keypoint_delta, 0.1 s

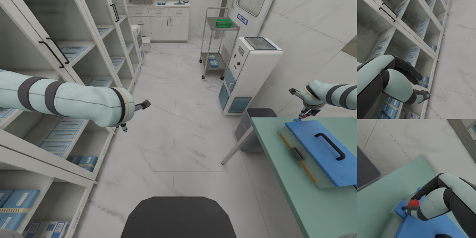R 637 468 388, 6 100 -2, 99 -6 10, 3, tips 13 28 105, 13 51 106, 5 37 59. L -205 353 246, 0 100 0, 76 0 -65, 24, tips 12 -21 105, 18 -57 105, 4 -57 105. Base. Head 0 44. Camera 580, 0 78 62, 100 0 0

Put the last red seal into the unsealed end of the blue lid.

R496507505511499492502499492t501505499i501495499m500500500 L500500500496500504503500498t500500500i500500500m500500500 B500500500
